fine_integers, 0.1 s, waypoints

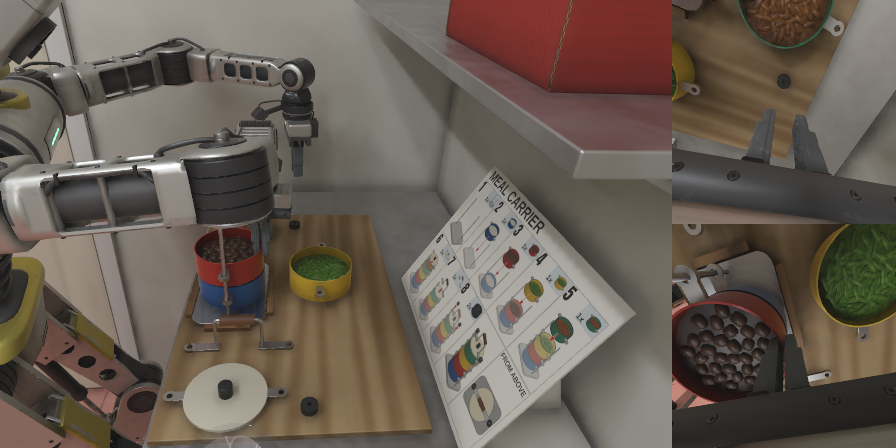R 410 -60 122, 0 0 -100, 95 -32 0, 4. L 545 168 170, 0 0 -100, 17 99 0, 20. Base. Camera 262 -791 599, 32 81 -50, 94 -35 4
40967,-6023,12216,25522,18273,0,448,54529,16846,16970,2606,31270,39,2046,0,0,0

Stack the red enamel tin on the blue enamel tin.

40907,-5954,11716,25466,18422,0,19,54439,16793,17062,2657,31274,54,2046,4,0,0
